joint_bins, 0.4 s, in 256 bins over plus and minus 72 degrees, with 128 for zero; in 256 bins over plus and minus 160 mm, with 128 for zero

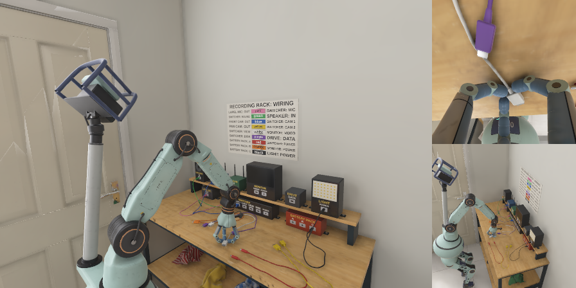R joints 11 23 112 7 44 115, 389 -69 1, -13 8 -99, -66 -75 3, 13, tips 0 -2 132, 19 11 131, -17 10 132. Torso joints 233. Base. Camera -327 -722 628, 72 68 -15, 68 -73 -5

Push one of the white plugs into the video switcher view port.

128 125 128 128 131 128 0 128 132 126 124 125 126 132 125 126 128 128 128 128
